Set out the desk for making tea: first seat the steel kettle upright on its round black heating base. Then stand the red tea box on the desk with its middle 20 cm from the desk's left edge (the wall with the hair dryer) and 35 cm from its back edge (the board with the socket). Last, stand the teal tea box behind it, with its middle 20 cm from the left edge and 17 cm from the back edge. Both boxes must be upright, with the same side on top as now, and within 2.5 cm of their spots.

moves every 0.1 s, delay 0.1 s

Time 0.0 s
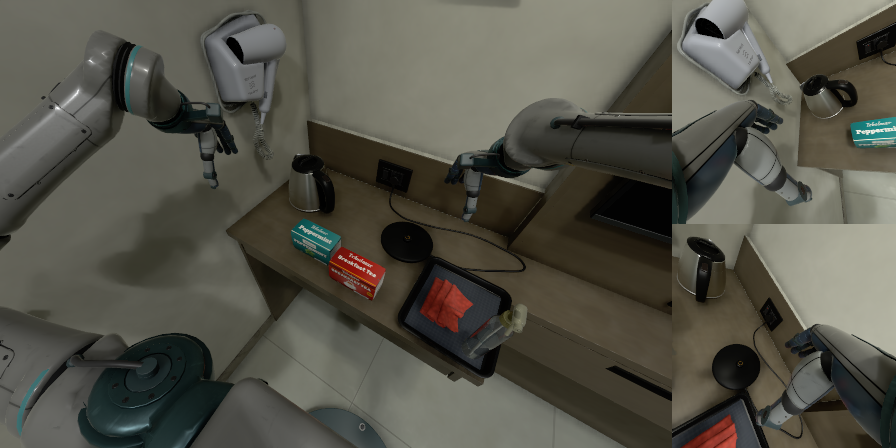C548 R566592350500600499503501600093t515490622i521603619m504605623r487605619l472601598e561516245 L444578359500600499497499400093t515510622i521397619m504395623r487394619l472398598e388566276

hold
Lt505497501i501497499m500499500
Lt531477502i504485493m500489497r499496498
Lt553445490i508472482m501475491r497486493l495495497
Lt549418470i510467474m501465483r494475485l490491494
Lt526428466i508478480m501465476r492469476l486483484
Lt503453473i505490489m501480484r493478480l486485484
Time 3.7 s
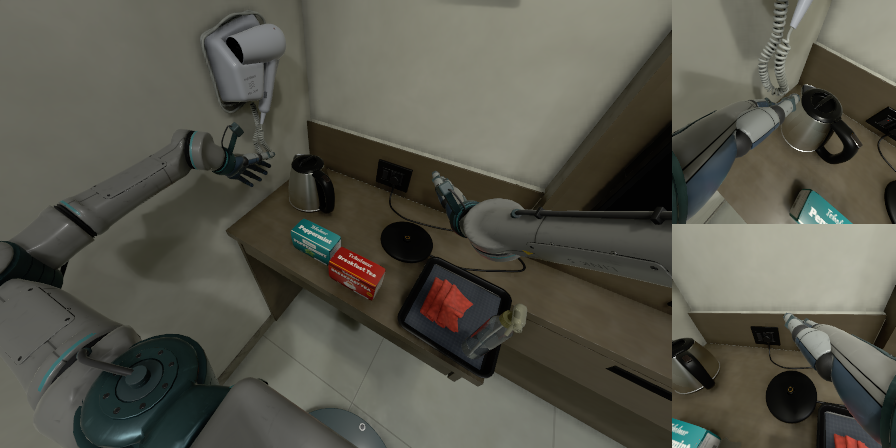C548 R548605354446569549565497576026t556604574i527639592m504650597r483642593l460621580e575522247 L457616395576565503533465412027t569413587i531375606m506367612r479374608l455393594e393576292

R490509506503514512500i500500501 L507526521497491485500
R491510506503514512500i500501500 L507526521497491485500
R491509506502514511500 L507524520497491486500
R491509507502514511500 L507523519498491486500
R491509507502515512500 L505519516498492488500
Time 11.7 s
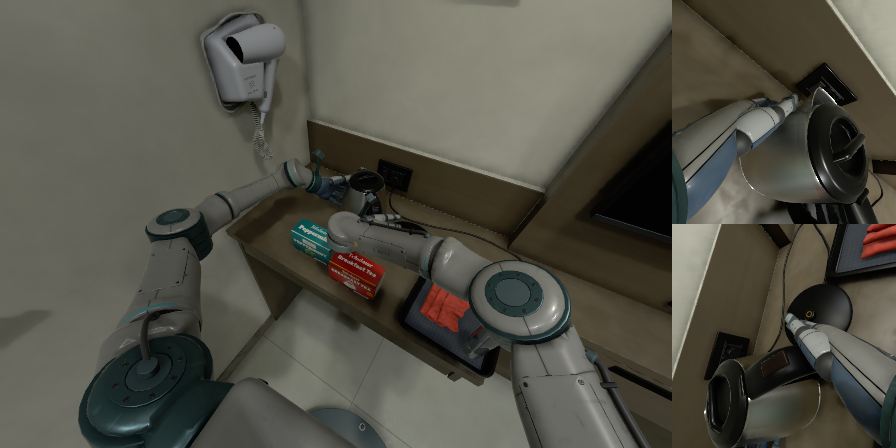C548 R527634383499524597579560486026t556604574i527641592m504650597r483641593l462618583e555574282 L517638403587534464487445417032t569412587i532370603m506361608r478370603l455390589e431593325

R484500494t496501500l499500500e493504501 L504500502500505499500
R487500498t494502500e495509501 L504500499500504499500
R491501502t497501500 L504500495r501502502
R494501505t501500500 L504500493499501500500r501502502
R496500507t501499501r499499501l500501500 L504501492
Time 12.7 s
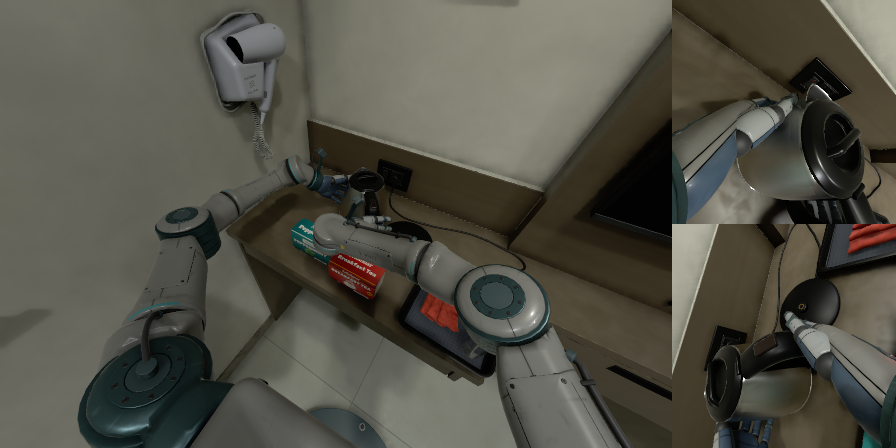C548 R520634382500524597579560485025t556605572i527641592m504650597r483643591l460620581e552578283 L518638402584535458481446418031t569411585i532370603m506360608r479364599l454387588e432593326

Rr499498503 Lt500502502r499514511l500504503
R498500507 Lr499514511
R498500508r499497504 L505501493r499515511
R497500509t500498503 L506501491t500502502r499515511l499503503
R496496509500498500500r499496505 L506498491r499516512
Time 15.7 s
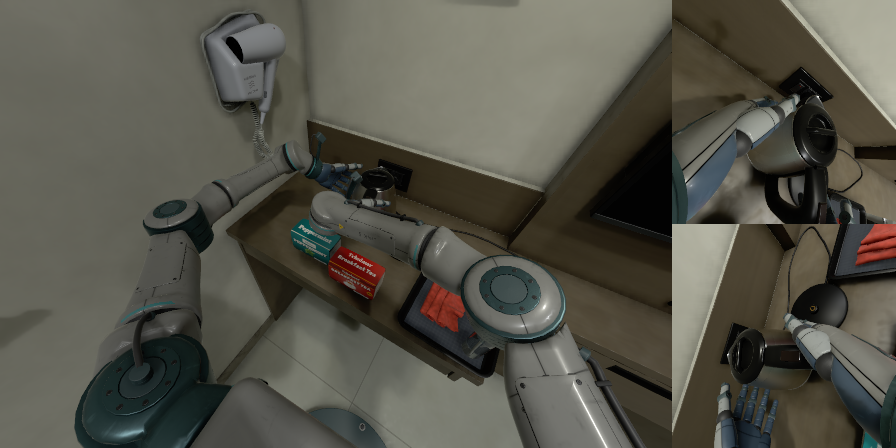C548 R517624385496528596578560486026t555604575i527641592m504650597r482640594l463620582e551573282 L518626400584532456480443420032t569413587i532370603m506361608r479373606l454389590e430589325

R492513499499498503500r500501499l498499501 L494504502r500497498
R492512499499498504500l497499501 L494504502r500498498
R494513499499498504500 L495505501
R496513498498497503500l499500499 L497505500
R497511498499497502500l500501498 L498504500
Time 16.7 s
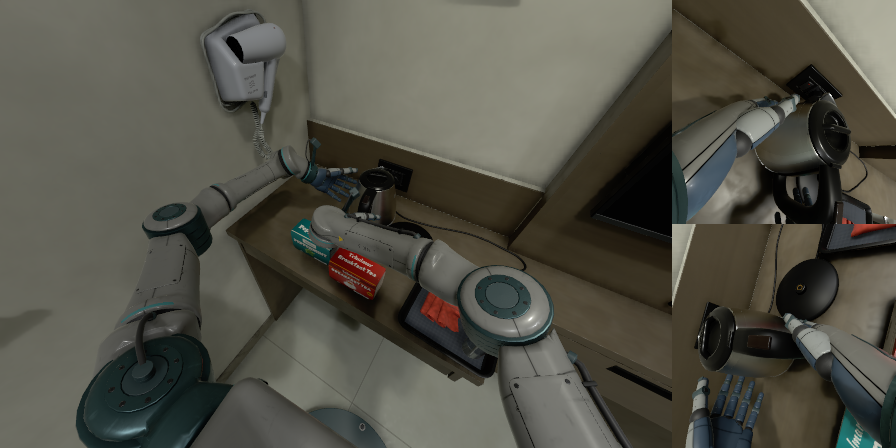C548 R512634383488531594574566488026t555604575i527641592m504650597r483642592l460620581e553578282 L515630401584531456480443420032t569413587i532370603m506361608r479369603l454389590e429590325

hold
R504498498500497498500
R509496496501494496500
R517497500502490494500
R522501506502488493500 L502501501
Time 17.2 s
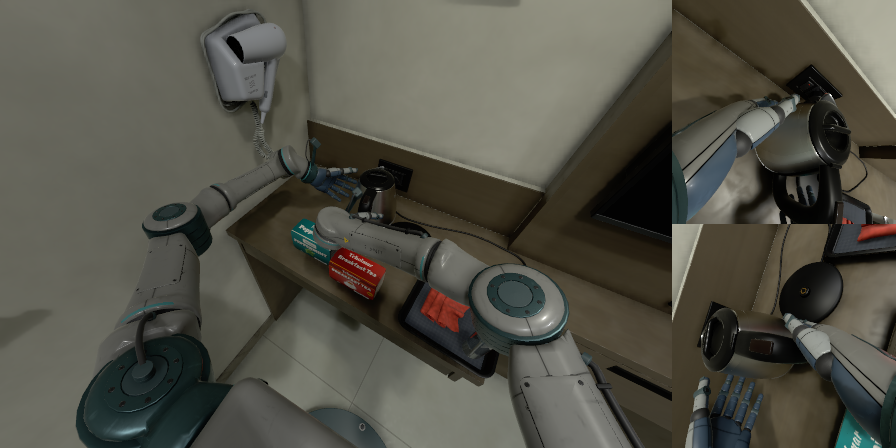C548 R515633382482531594577564494026t555604575i527641592m504650597r483642592l460620581e559576282 L515630401584531456480443420032t569413587i532370603m506361608r479369603l454389590e429590325

R525503511502487492500 L507507507500498501500
R524503513502486492500 L514512513501497501500
R518503513501488494500 L519515516501497501500
R510502512501492496500 L522515514501497502500
R499501512501496497500 L519510503
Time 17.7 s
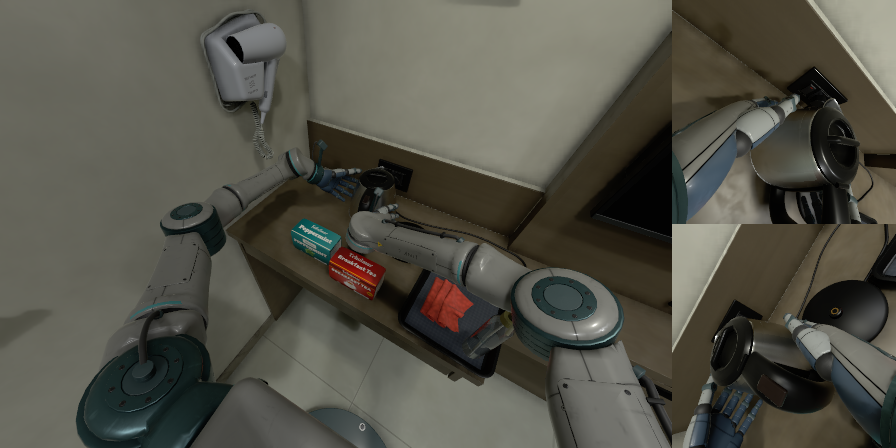C548 R525635388465531588584553514026t555604575i527641592m504650597r483642592l460620581e568577280 L521635406585533459483443419032t569413587i532370603m506361608r479369603l454389590e440593328

R492501511 L515504493
R491500506 L507501493
hold
Ri500498502r500498502 L503500498500500499500
R499500501m500498503r500498503 Lr500504504
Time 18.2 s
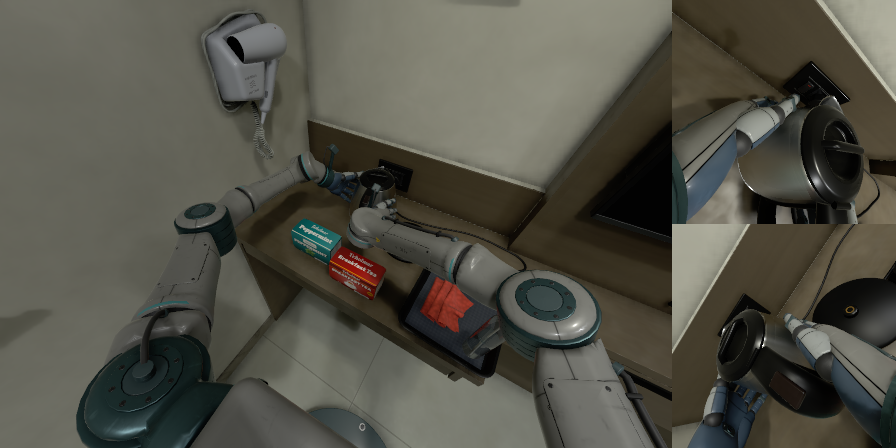C548 R524635392464531588585551516027t555604575i527641591m504651595r482643591l460620581e564579281 L526637405585535461486444418032t569413587i532370603m506361608r479366600l454389590e439593328

Ri500499501 Lr501505504
Rm500497503r500498503 Lr501506505
Rr500499501e496494501 Lr501506505l501501500e501501499
R498499501500499501500m500497503r500498502e490484502 Lr501507506
R497499501r500499501e485479502
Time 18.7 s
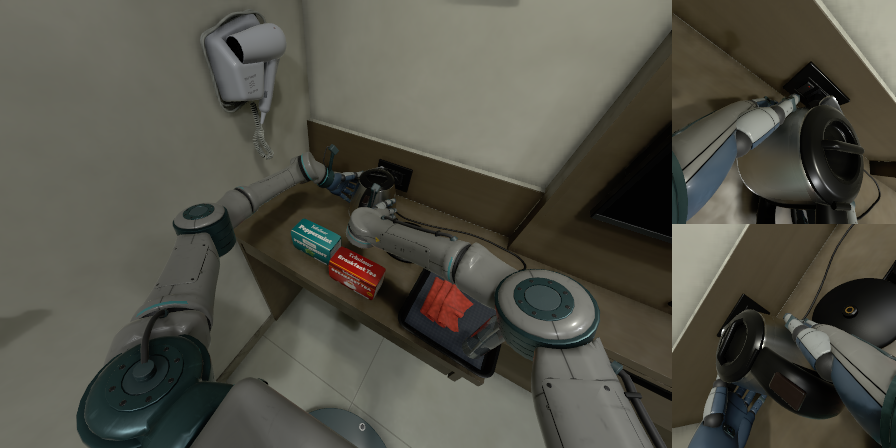C548 R524636392465532588585551516027t555604575i527640592m505651595r482643591l460620581e562576281 L526637405586535462486445418032t569413587i532370603m506361608r478366601l454389590e439593328

Rr500497503e484480501 Lr501507507
R497499501r500496504e482481500 Lr501508507
Rr500496505e480483500
Rr500497504 Ll500499500
Rm500497505r501496504 Lr502509507
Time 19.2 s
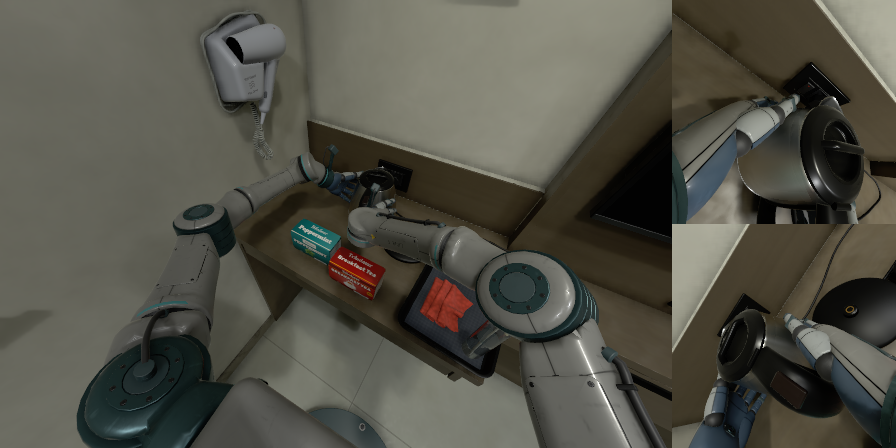C548 R524635392465532588585551515027t556604575i527641591m504651595r482643591l460620581e554566281 L526637406586535462486445418032t569413587i532370603m506361608r479367602l455390590e439593328

Rr501496505
Rm500495506 L503500497r502509507
Ri499498502m499497504r501496505 Lr502510507
R497499501501498501500r501496505
R497499501501496501500m499496504 L501500496498499499500
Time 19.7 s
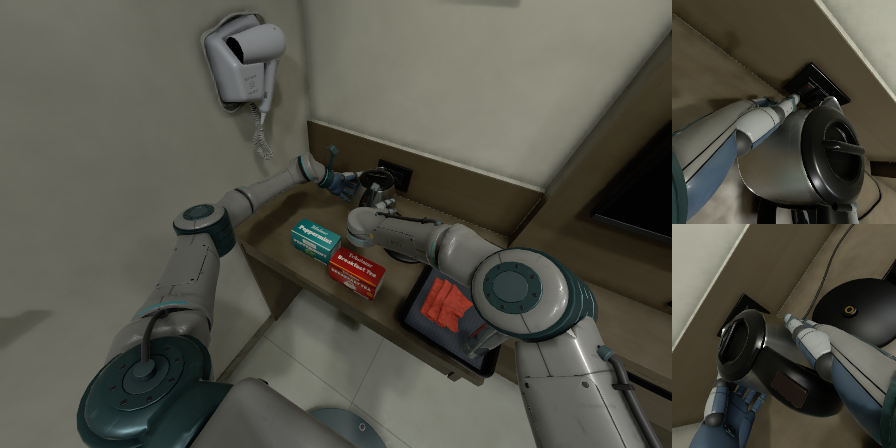C548 R524635392465533588585551515027t556604575i527640592m504651595r482642592l460620581e554566281 L526637406586535462486445418032t569413587i532370603m506361608r479368602l454389590e439593328

R497500501501493501500m500496504r501495505 L499500494498496499500
R498500502501489501500i500498503r502495506e517502498 L496500493499493499500r501510507
R499499502501485501500m500494507 L494500493499491499500
R500499502502484501500m500495506 L494500493498490499500r499510507
R499499503502483501500m500495507 L494500493498490499500r498509507
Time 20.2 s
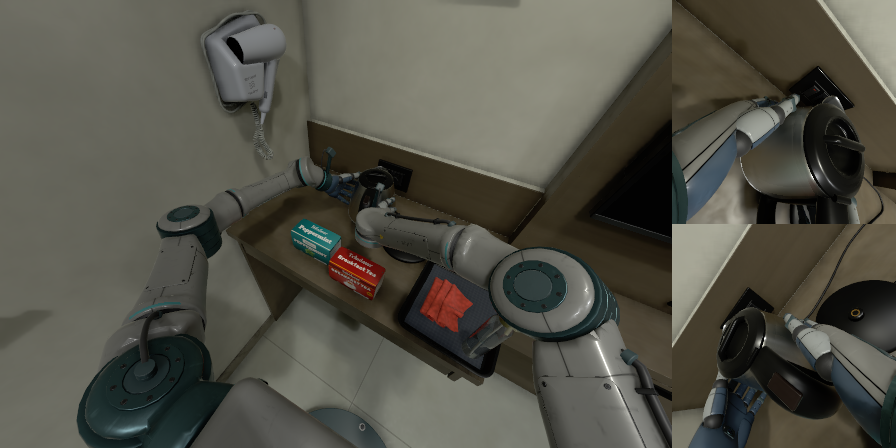C548 R524635391452533582582551527027t556604575i526641591m504651595r481642592l460620581e562565280 L523637404590535474497445416032t569413587i532370603m506361608r481369603l454389590e429591325

R498500503501483501500m501494507 L494501492499490499500
R498500503501483501500i500498502r503496505 L494501491499489499500r497509507
R498499503501483501500m501493508 L495500491498489498500
R497499503501483501500i500498503 L496500492498490498500
R497500503501483501500i500497503m501493508 L497501491498490499500r498509506
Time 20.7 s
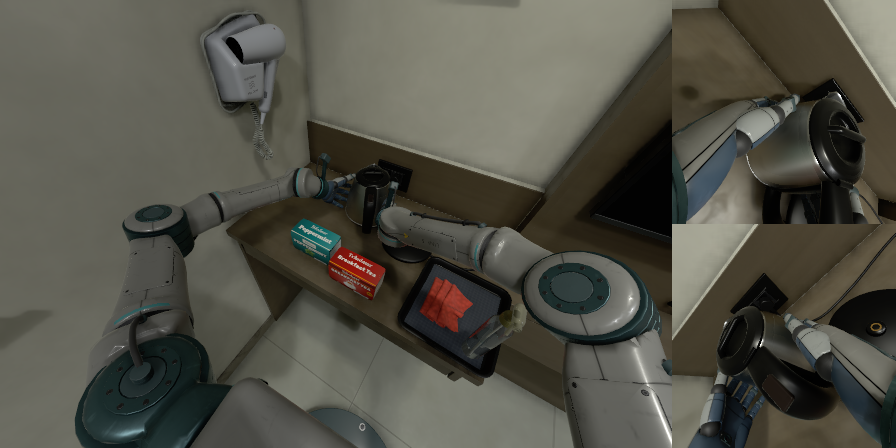C548 R525635391433533566572551547027t556604575i527641591m504651595r482641593l460620581e568566279 L519637402594535493514445417032t569413587i532370603m506360608r480369604l454389590e421587321

R496500503501483501500r503496505 L497501490498490499500r498509506
R495499504501483502500i500498503 L498501490498489499500
R495499504501483502500i500497504m501492509r503495505 L499501491498489498500r499507505
R497499504501483501500r503497503 L501500492499490498500
R498499503501483501500i500498503r503498502 L503500492499491499500m499502502r500505504
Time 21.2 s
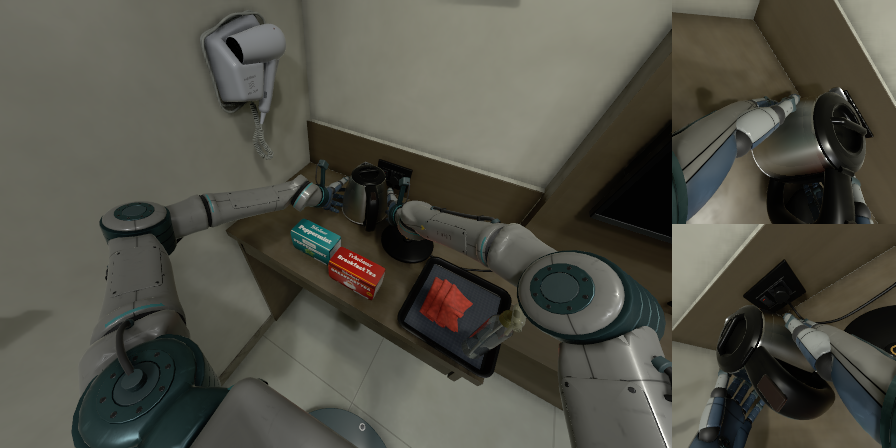C548 R526635392418533547557551564027t556604575i527641592m504651596r482640595l460620581e565566280 L517637399593535512531444423033t569413587i533370602m506359606r477372605l454389590e416585319

R498500502501486502500r503498502 L505500493499492499500m499503503
R498500501501489502500i500497503m502492509r502499501 L506500494500494498500i499501501m499504503r501504503
Ri500496505r502500500 L505500495m499505504r502503503
R495500500500496501500i500496504 Lm499506505r502503502
Ri501498502r501500499 Li499502502r502503502
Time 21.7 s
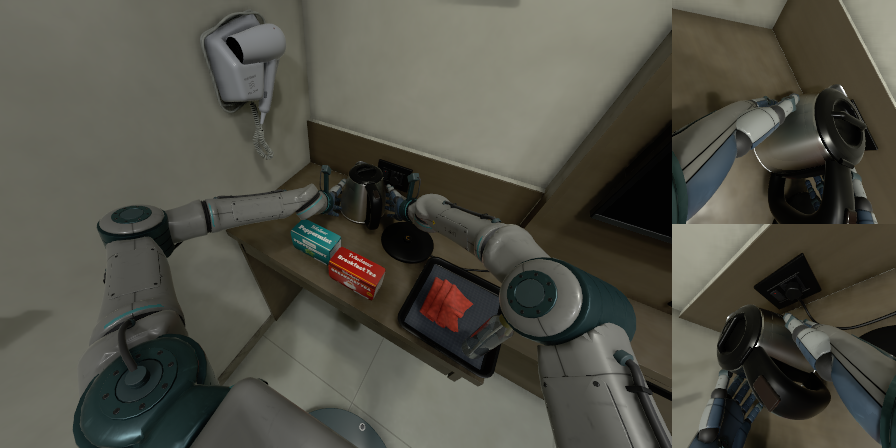C548 R527635393412532534547551572026t556604575i527640593m504650597r484640595l460620581e564570280 L517637397591535523540445427034t569412587i533369601m506358605r478371605l454389590e416585318

Ri500497503r500500499 Lm499507506r502502501
Ri500497502m502492508
R494500500r499501499 L505500496499500499500i499502502m499508506r502501501
R494500501i500497503r499500500 L507500494499498499500r503500500
R495500502m502491509r498500500 L509500491500496498500i498503502m498509507
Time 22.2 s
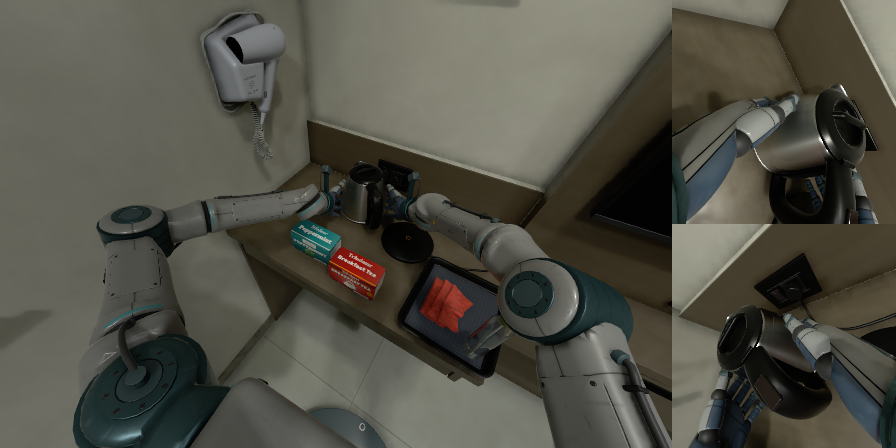C548 R528635393412532534546551572026t556604575i527640592m504650596r484641593l460620581e563571281 L517637397590535525542445428034t569412587i533369602m506359606r479371605l454389590e416586318

R496500503i501500501m503491510r499500500 L511500488500495498500r502499500
R496500504i501499501m503490510 L512500487499495498500i498504503m498510508
R496500505i501499502m503491509r500499501 L513500487499495498500m498511509
R496500505i501498503r500499501 L514500488499494499500r499499499
R495500504i500498503m504490510 L514500488499495498500i499505504m497512510r498499499
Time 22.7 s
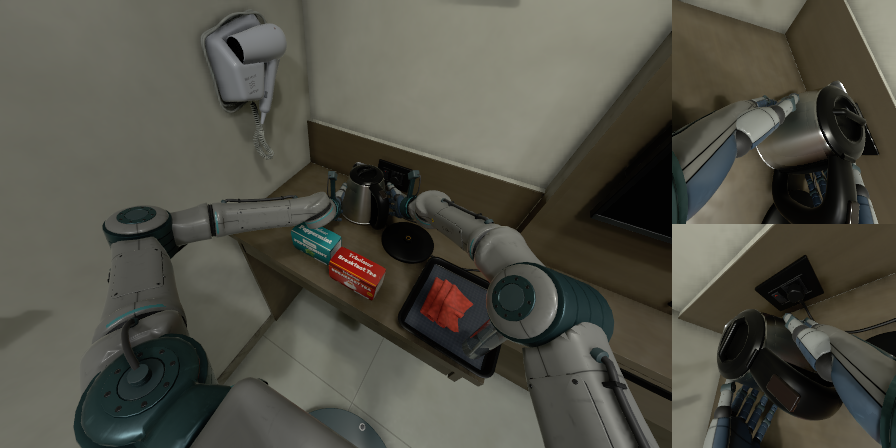C548 R528635396412533534547551572026t556604575i527639593m503649597r482641592l460620581e561575281 L520637393586535537551445434034t569412586i532369601m506358605r481370605l454389590e419587320

R495500502r500500501 L512500490500496498500i499505505m497513510
R494500501i500499501r500498503 L510500492500498498500m497514511
Rm503490511r500499502 L509500495t500501501i498506505
Rt499501500 L508500496499502498500i498506505m497515511
R493501499m502491509 Li498506505
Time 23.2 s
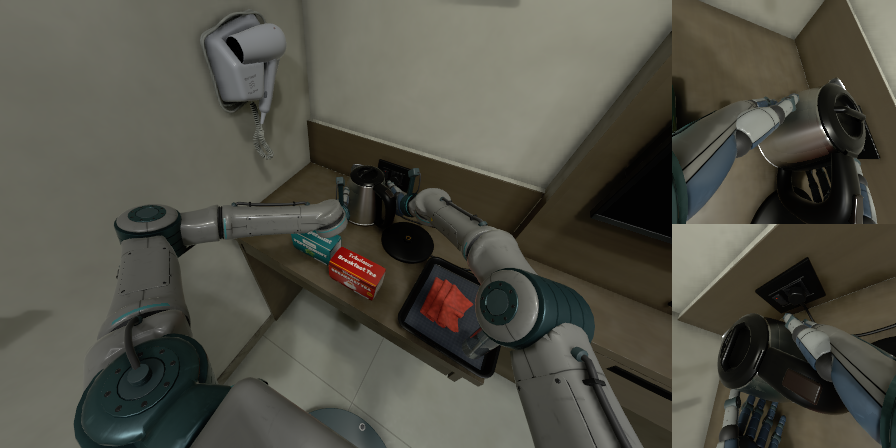C548 R529635397412532533546551572025t556604575i527638594m505649598r482643591l460620581e560577281 L522637390583535544556445438034t569412587i532369601m506359606r479369604l454389590e421587321

Rt500501499i499500499m502492508r500498502 Li498506505m497515511
R491501499i499501498
Ri500502498r500498503 Li498506505m498515511
Rt501499500i500501499m502493508
Ri500501500r501497504 Lm498515510
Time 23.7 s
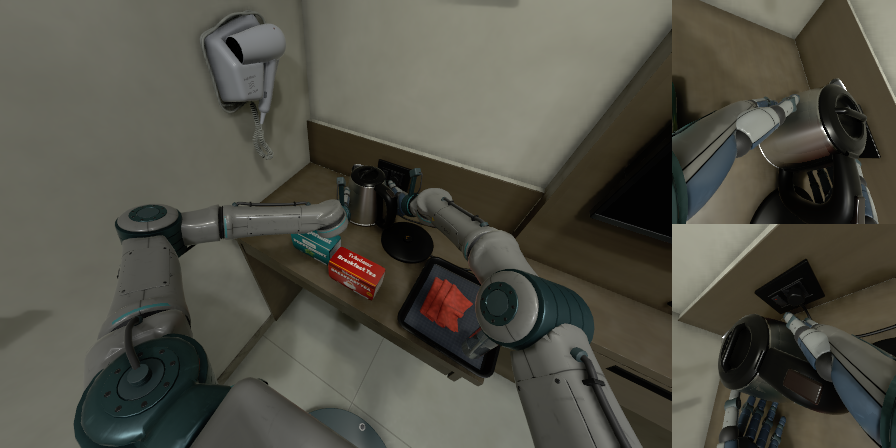C548 R529635398411532533546551573025t556604574i527640592m505649598r482643591l460620581e560578282 L522637390582535544556445438033t569413587i532370603m506360608r479369604l454389590e420587321

Rt500500501r501499502 Li499505504
Rm501493507r501498502
R497501499m501492509 L499499497
R509501499i500501499m501492508 L488499496
R515501498500502500500i500500499m501494507r501497504 L481499498499505500500i499503502
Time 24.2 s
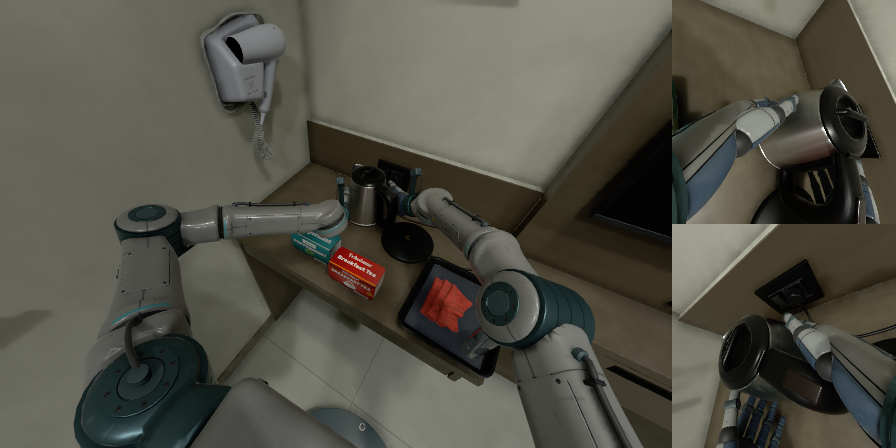C548 R530635397411532533545552573025t556604574i527640592m506648599r482642592l460620581e561578281 L521637390583535543556445438029t569413587i531373605m504365611r479369604l454389590e418587319

R517499496501507500500i500499500m500496504r500499502 L480498502497508504500i500497498m500506504
R513497495501512499500i500499500m499503496r500501500 L482496505496511508500i501495496m501491495
R509497494500516498500m498504496 L483495508496513510500m502488492
R506497492500518498500i500500501m498506493 L483495510495514511500m502489492
R504498491500519497500i500501500m499504495 L483495510495515511500
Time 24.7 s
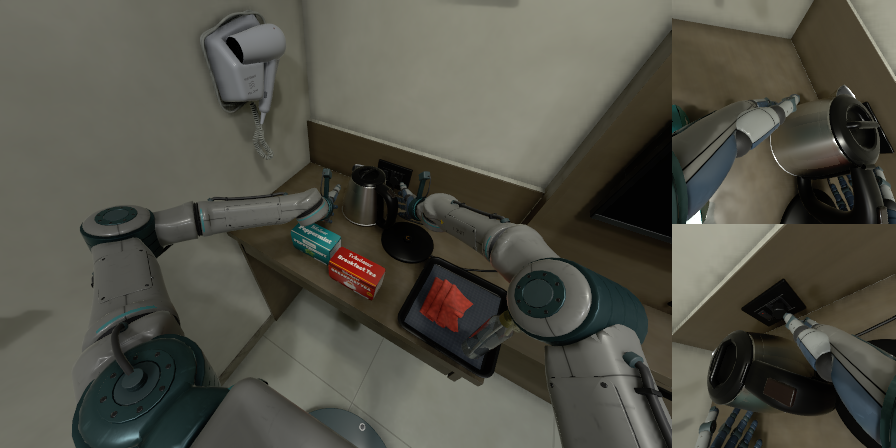C548 R537634395420533550560550563024t556604575i527640592m505646601r483641593l460620581e568566279 L511636391584547526550447432030t569413587i532370603m505365611r479369604l454389590e412582316

R504498492500519497500 L486495509495515511500
R505497493500519498500m500502498e504491497 L488496509495514511500m500499499
R505497493500519498500m500500499e494488499 L491497510495515512500
R503497493500519497500 L494498511495515512500
R503498493500519497500 L498499513497514505500
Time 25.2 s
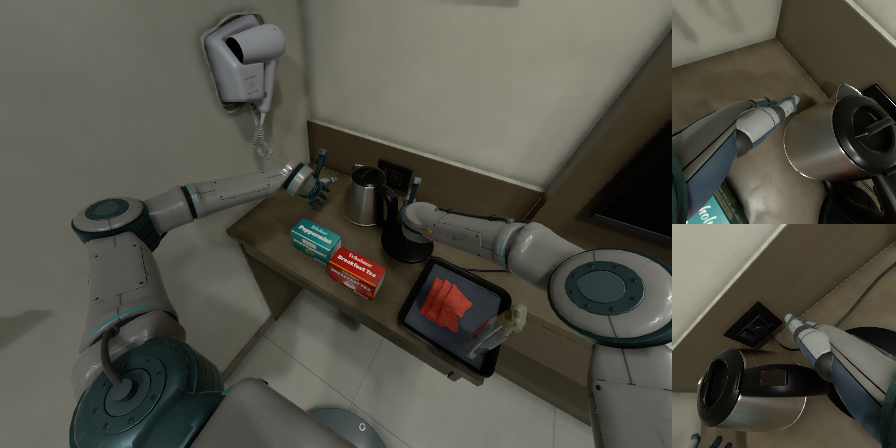C548 R541633392444537574580546538026t556604575i527641592m504650597r483641593l460620581e569560277 L504634396576565498541450424032t569413587i532370603m506361608r479369604l454389590e416579318

R502498494500519498500 L502502515499513495500
R500499494501519499500 L506504518500512489500
R498500496501519499500e484505504 L511506520501511486500
R495503496502517504500e494513505 L517507522501511485500
R491505496505513511500e503515503 L520508522500510485500
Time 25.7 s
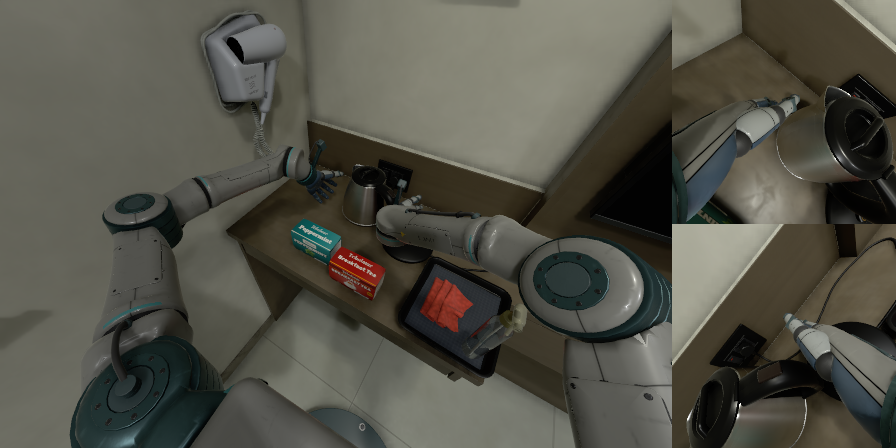C548 R542632389474537589590543508026t556604575i527641592m504650597r483641593l460620581e562560279 L508636404581554479515445418032t569413587i532370603m506361608r479369604l454389590e425584323

R489505497507510513500e501513503 L521508520500510485500
R488505499506508512500 L519508517501509486500
R486504504504506509500 L515506509501507490500
R487503509502503504500e493518504 L512503499500503495500
R490501510e495519504 L510501493500501498500
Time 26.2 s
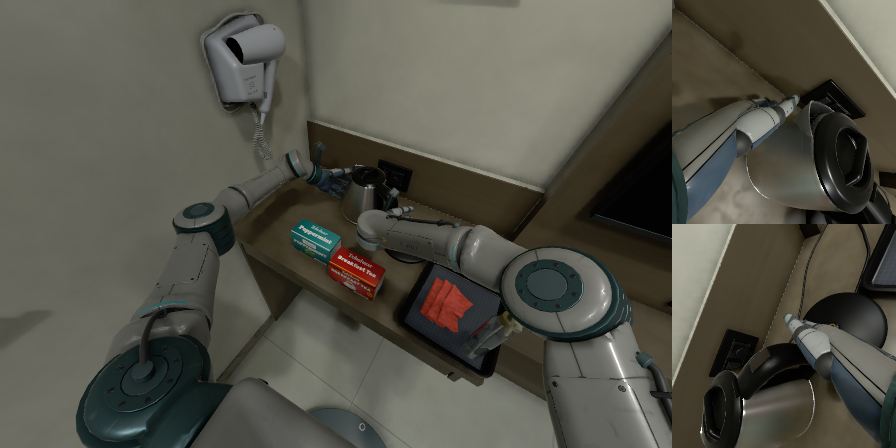C548 R535634389483525595580559499026t556604575i527641592m504649597r483641593l460620581e559568281 L518638412587534464488445418032t569413587i532370603m506361608r479369604l454389590e441593328

R494500509e495513502 L507500490
R495499508r500498502 L508500489
R494499508r500498502 L509500489r500501500
R494499507501499501500l501499501 L510501490t503505504r500503502
Rr499497504l501499501 Lt504507505
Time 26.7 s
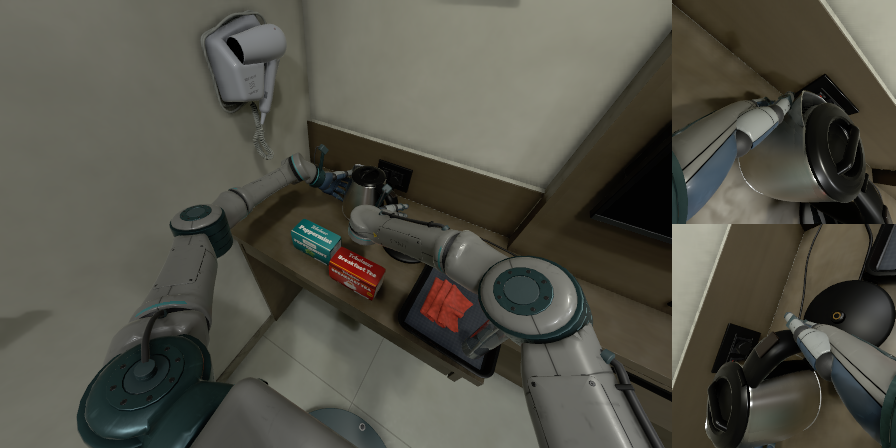C548 R533634393484525596580560498025t556605572i527641592m504649597r483644590l460620580e557572282 L520638409588533466489445417026t565406581i532370603m506361608r479365600l454388589e437593327

Rr499498503l500499501 Lt505508506r500506505l500502501
R495500505t500498503r499497504 Lt506509507
Rt500498504r499495506l500499502 L509501492t508511509r500507506
Lt508512510r500508507l499502502
R494499505r498494506 L510501491500503500500t506513510
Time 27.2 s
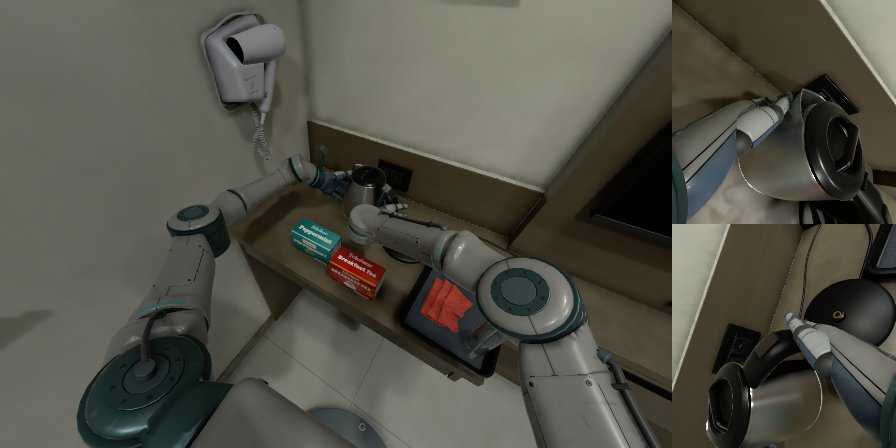C548 R534634393485524596580560498025t556604573i527641592m504649597r483644590l460621580e557572282 L520638409588533467489445417026t566406581i532370603m506361608r480366600l454389589e436593327

R493497506t499498504r499495506l501499502 L511498491t505513510r499509507
R493493505t499498504 L511495491t505514511r499509508
R492486505500497500500t499498504r499497504 L510488491499503499500t505515511r500510508
R492478506500498499500t499498504i500498502r500495506 L510481491t506516511r501510508l501502501
R493473506500498499500l502498503 L511477491500504499500t510519512r502510508
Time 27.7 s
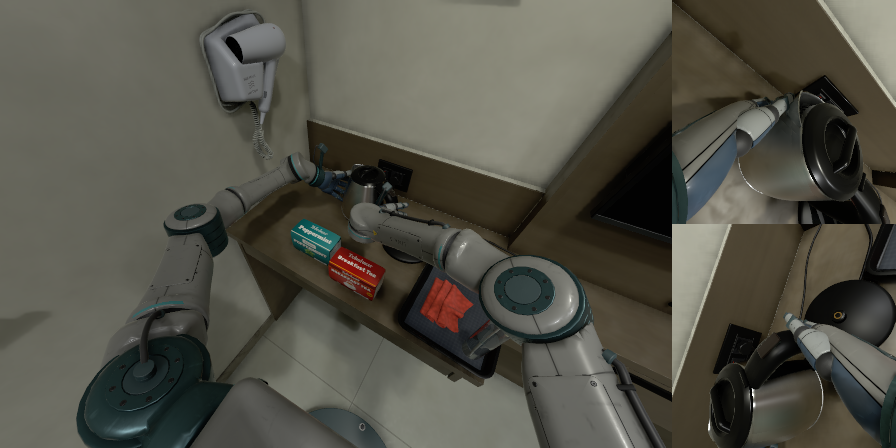C548 R533631392484525595580560497026t556604574i527641592m504649597r481644589l459621580e558569280 L519635408589532467490443418025t562406584i532370603m506361608r478367602l453390590e435591326

R492474505500497499500i500499500 L511476490500504499500r502510507
R492476506500497499500t500498503i500501499 L512479490500504499500t510518512l500499500
R492481506r502494508 L512483491t511519511l500498499
R493487506500498499500t500498503l503497504 L512488490501504499500t512520512
R493492505r502493509 Lt514522512
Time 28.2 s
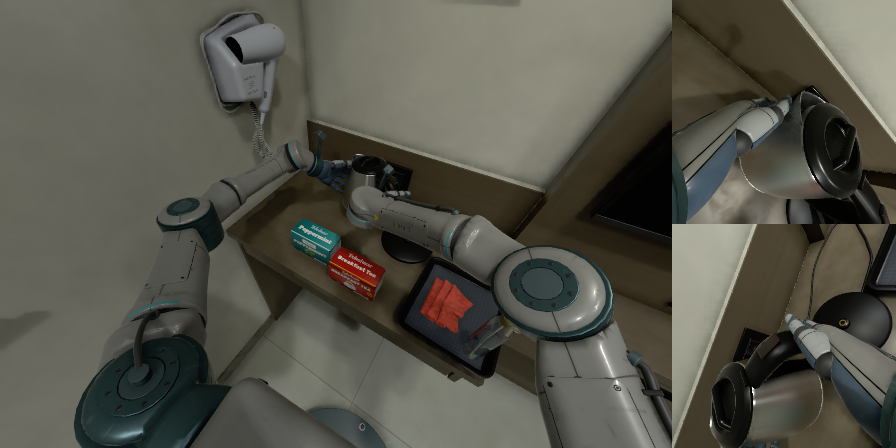C548 R533622393485528595581559496026t555604575i527640592m504650597r481645588l459621580e558565280 L519626409589531466489442419027t560407585i532370603m506361608r480369603l454390590e434588326

Rr503491511 Lt515521511
R493495504502497500500l503498503 Lt516522511r499508506
Rr503490512 Lt517522511
Rr503489513l503497503 Lt518523511
R496495501t499499502r504488513 L513496487
